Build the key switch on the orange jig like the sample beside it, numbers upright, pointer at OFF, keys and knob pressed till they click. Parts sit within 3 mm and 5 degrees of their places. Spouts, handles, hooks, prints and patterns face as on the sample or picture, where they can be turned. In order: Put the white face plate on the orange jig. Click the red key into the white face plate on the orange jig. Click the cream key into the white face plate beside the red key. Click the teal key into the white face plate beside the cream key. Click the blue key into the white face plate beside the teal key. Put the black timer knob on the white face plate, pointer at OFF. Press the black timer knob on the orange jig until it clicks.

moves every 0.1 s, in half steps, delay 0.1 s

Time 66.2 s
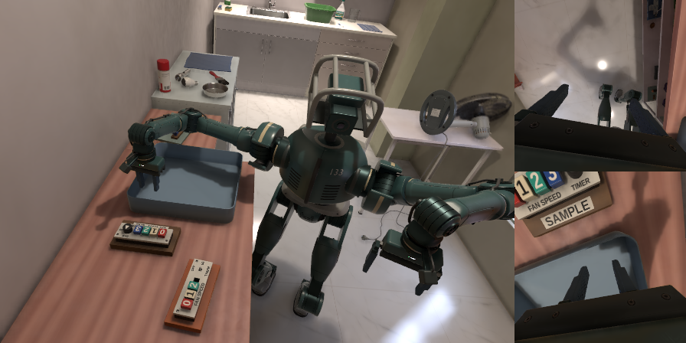C539 R425682451501600499402501520043e454650519 L596647347500600500409500542110e662607381

R474500624e545516576
R480500622e553498575 Le500500500
R487500624502502499500e564472574
R492500626e571450572
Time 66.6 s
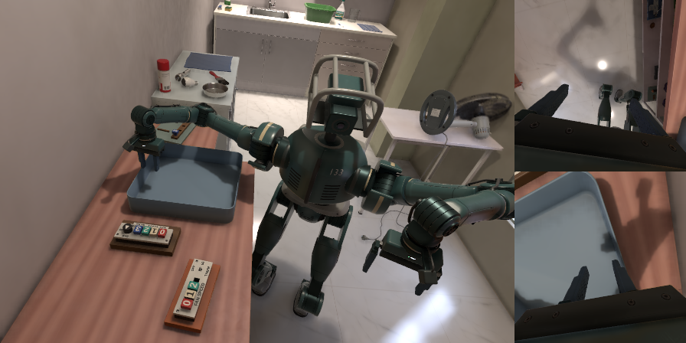C539 R420682481501600499402501521043e466649536 L596647347500600500409500542110e662607381

R496500625e574440562
R502496625501502502500
R506496624
R508500625500502500500
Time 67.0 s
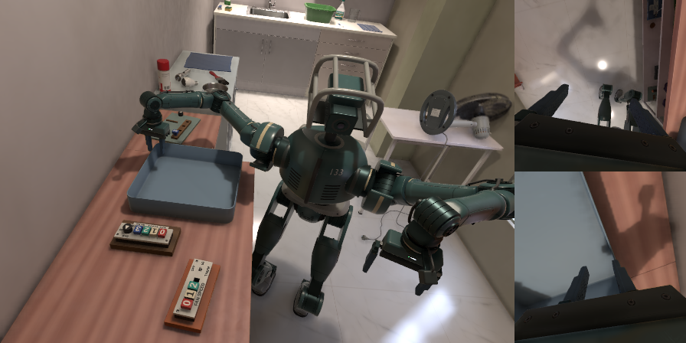C539 R420682509500600498403500523043e483641548 L596647347500600500409500542110e662607381

R510500625
R510500625502502499500
R510502625
R512506624
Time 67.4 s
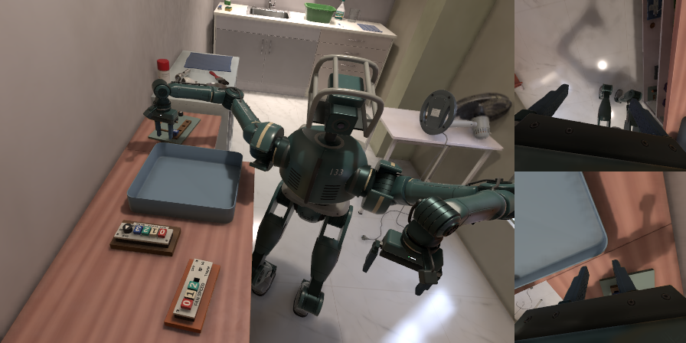C539 R422682533500600498403501524043e494641554 L596647347500600500409500542110e662607381

R511512614
R508522596
R505528570
R503532541
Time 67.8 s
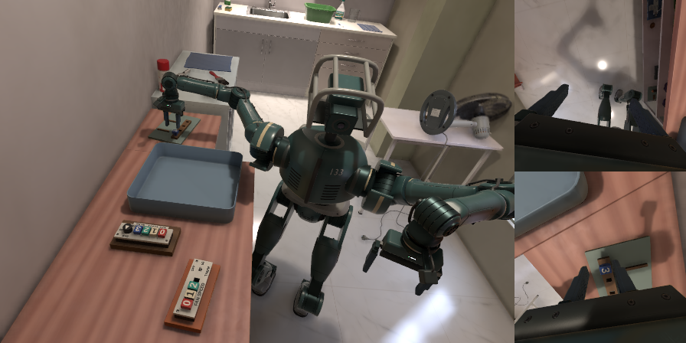C539 R424686558500600498403501524043e498642556 L596647347500600500409500542110e662607381

R502528520
R500518506500502500500
R500510500
R499506498
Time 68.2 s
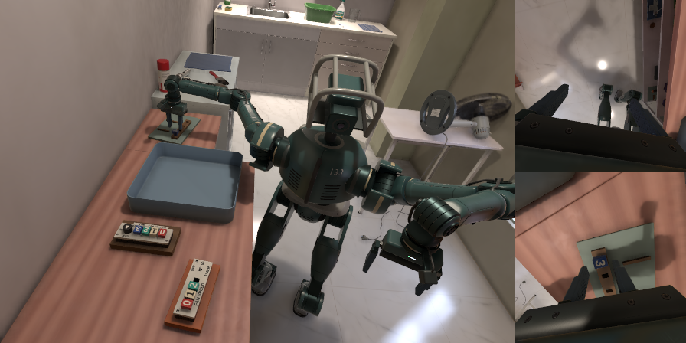C539 R425691561500600498403501525043e499644556 L596647347500600500409500542110e662607381

R500504500
R500502500
hold
hold
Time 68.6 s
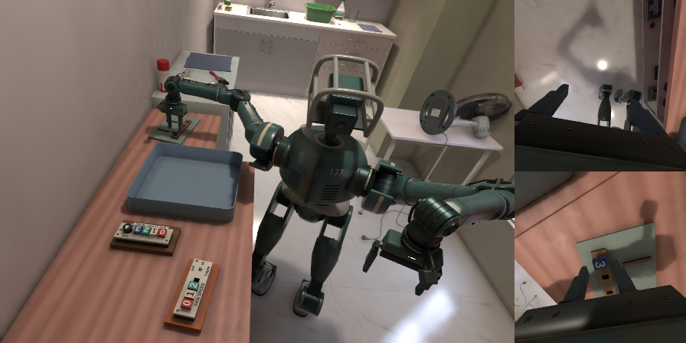C539 R425691560500600498403501525043e499645556 L596647347500600500409500542110e662607381

R499508498
R499518498
R500524500
R500522500
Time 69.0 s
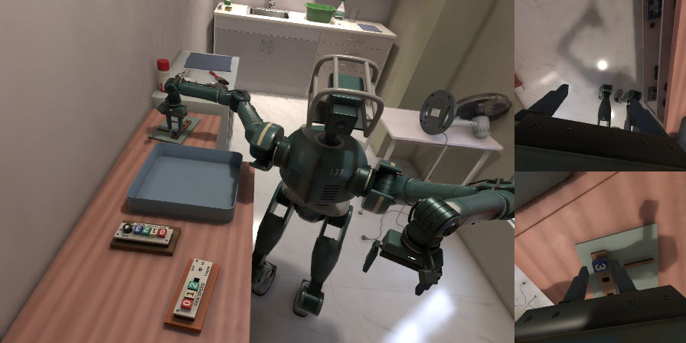C539 R424695560500600498403501525043e499646557 L596647347500600500409500542110e662607381

R500516500
R500510500
hold
hold
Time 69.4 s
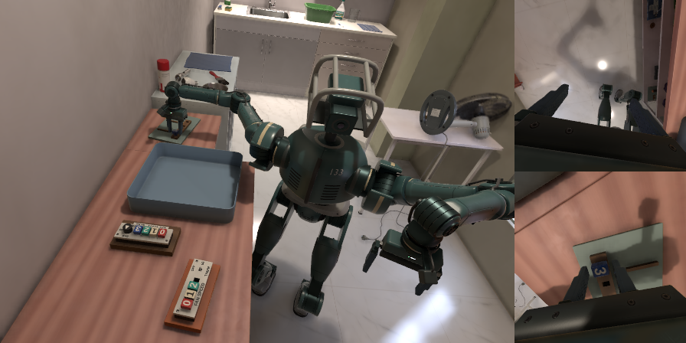C539 R424697560500600498403501525043e499647557 L596647347500600500409500542110e662607381

R500500500500500500473
hold
hold
hold
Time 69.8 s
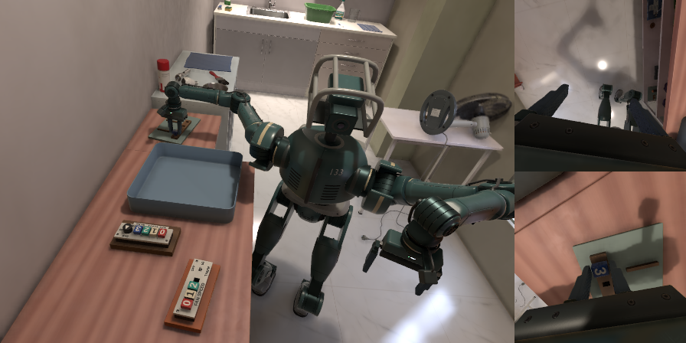C539 R425697560500600498403501525027e499647557 L596647347500600500409500542110e662607381

hold
hold
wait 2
R500482500
R499460498
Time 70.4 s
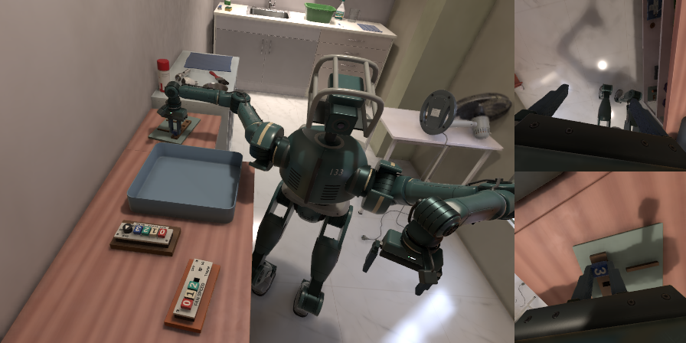C539 R424694560500600498403501525026e499646557 L596647347500600500409500542110e662607381

R498436486
R496422468
R493426433
R491440400500498500500
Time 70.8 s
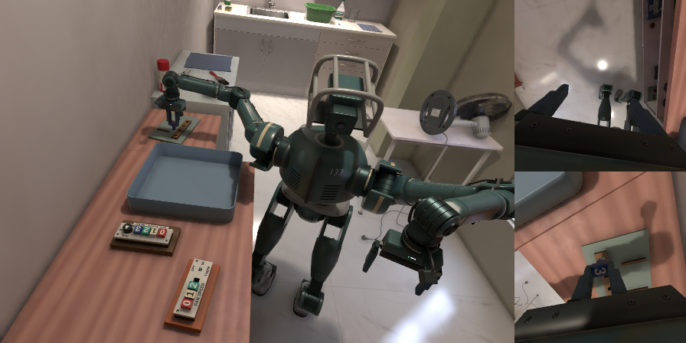C539 R423679550500600499403500524026e497640555 L596647347500600500409500542110e662607381

R490464382
R488484376500498500500e461498483
R487496374e458496480
R487500374e455476472
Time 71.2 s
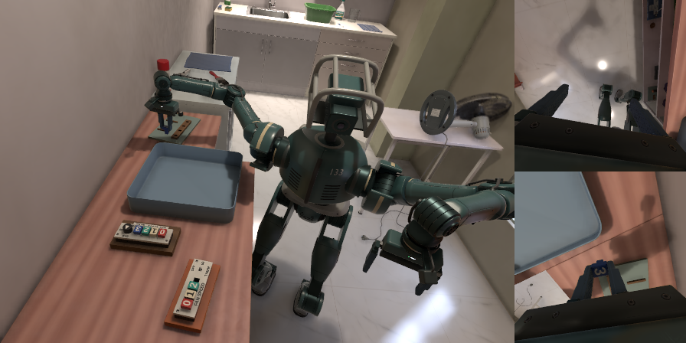C539 R421675526500600500403500523026e489637551 L596647347500600500409500542110e662607381

R488502371498498501500
R491502373
R491502373498498501500
R495502373
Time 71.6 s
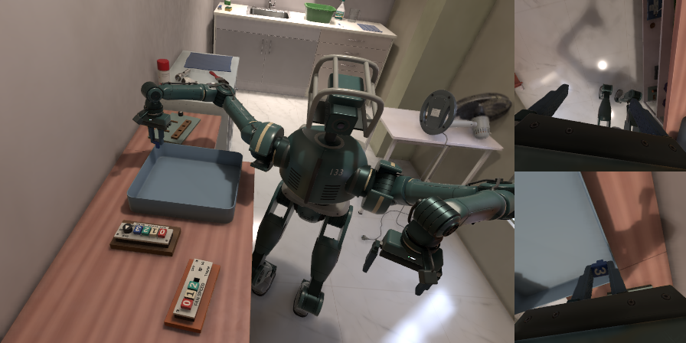C539 R419675494500600499402500522026e477635543 L596647347500600500409500542110e662607381

R503502371
R507500372498498501500
R514500374
R521502376
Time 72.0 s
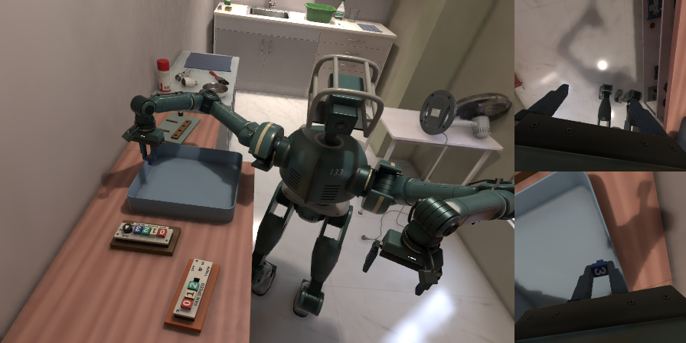C539 R420675469500600499402500521026e462639529 L596647347500600500409500542110e662607381

R528502378500498500500
R534500378
R540500382
R546502387499498498500e466536400 Le500500500
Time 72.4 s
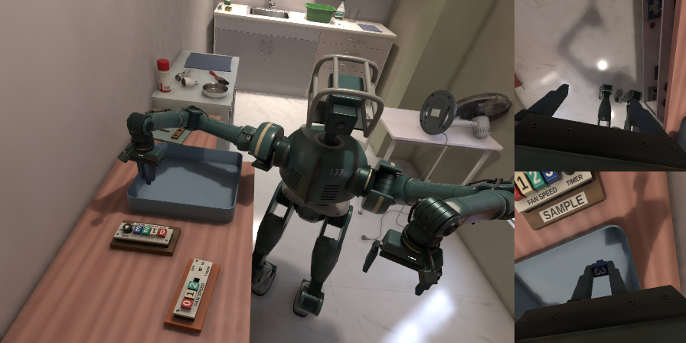C539 R429675440500600500402500520026e450652508 L596647347500600500409500542110e662607381

R554500386e476512405
R559496389498498501500e482500405
R566502391e490500402
R571502393498498501500e495490405
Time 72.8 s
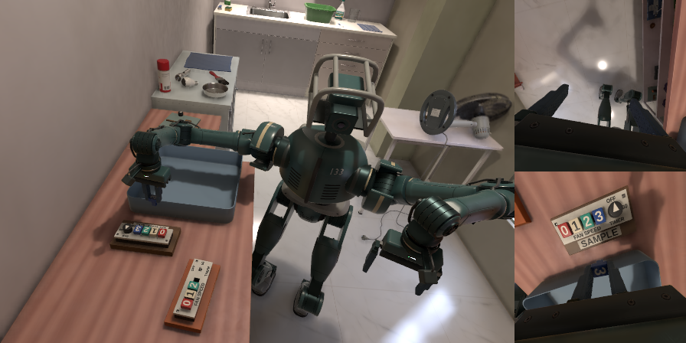C539 R441675418500600500402500519026e446653486 L596648347500600500409500542110e662607381

R574500397e504470413 Le500500500
R577500398499498498500e511454415
R579500399499498498500e518452410
R577500400498498501500e525460408
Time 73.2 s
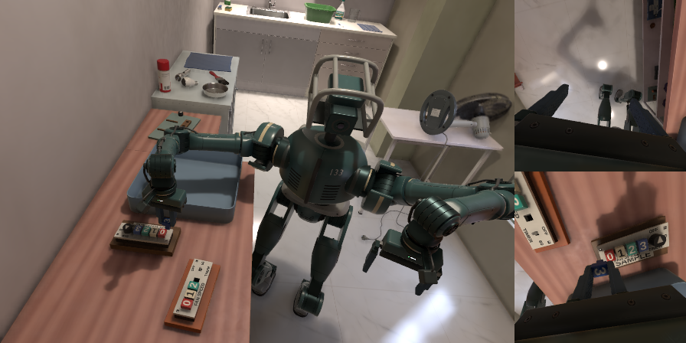C539 R459675393500600500401500517026e448645466 L596647347500600500409500542110e662608381

R577502400498498501500e533472406
R578508402
R570516410
R559522422
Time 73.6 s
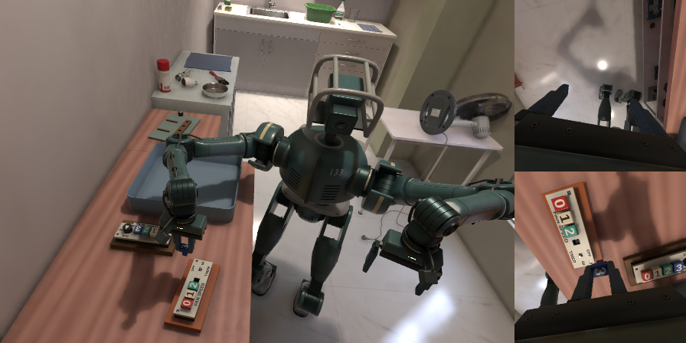C539 R474677374500600500401500517026e456641445 L596647347500600500409500542110e662607381

R540530447
R523532472
R509526489
R503518497
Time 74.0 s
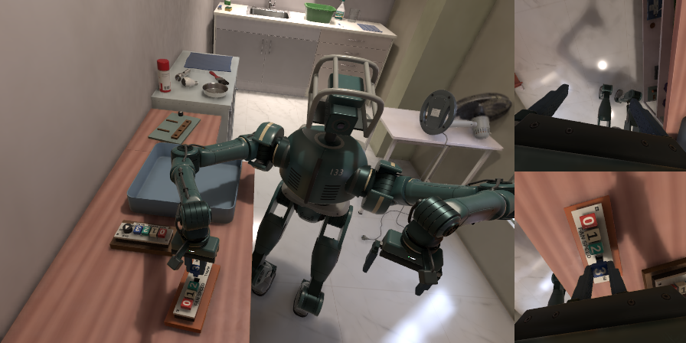C539 R480683366500600499401500517026e461644438 L596647347500600500409500542110e662607381

R500512500
R498508501
hold
R500502500
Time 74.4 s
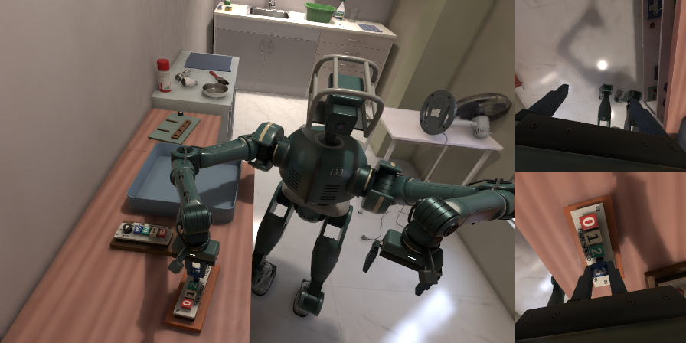C539 R480685366500600499401500517026e461645438 L596647347500600500409500542110e662607381

R500502500
hold
hold
R500504500
R500508500
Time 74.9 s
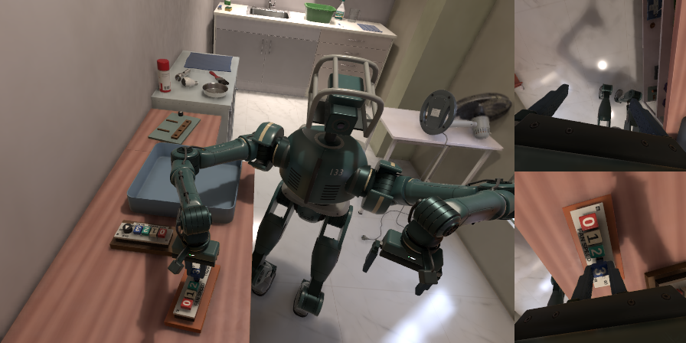C539 R480685366500600499401500517026e461645438 L596647347500600500409500542110e662607381

R500510500
R500510500
R500510500
R500510500
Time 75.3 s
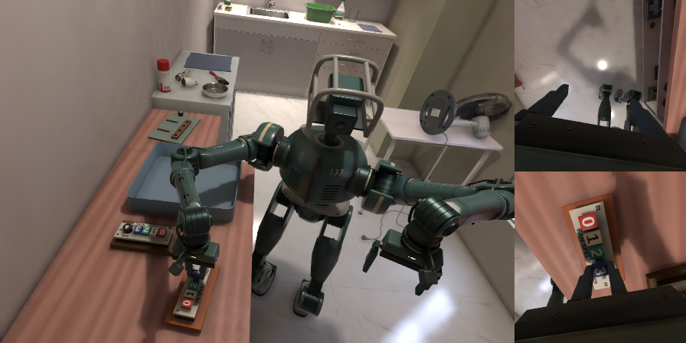C539 R480687366500600499401500517026e460646438 L596647347500600500409500542110e662607381

R500510500
R500512500
R500514500
R500516500
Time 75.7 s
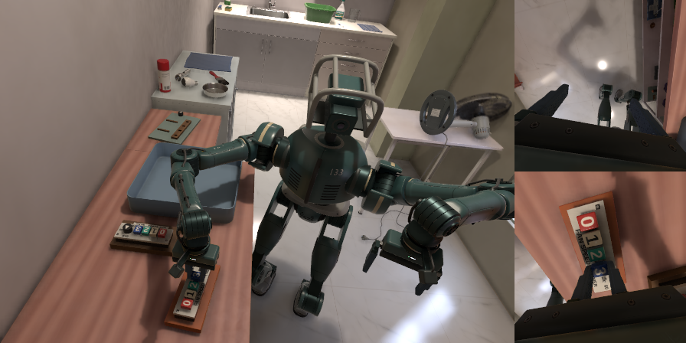C539 R480690366500600499401500517026e460647438 L596647347500600500409500542110e662607381

R501516502
R501516502
R501522502502498499500e499502503
R500524500
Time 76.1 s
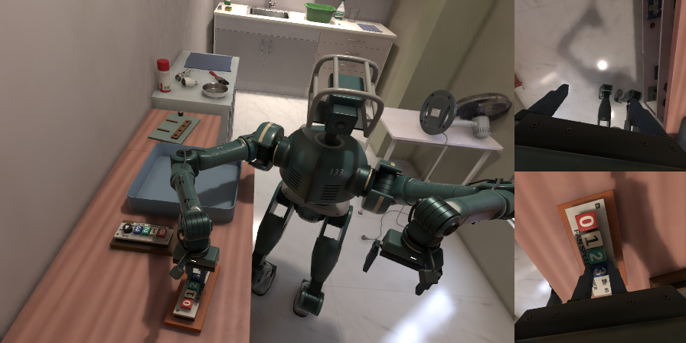C539 R480691366500600499401500517026e460647438 L597647347500600500409500542110e662607381

R500526500
hold
R501518502
R501508502
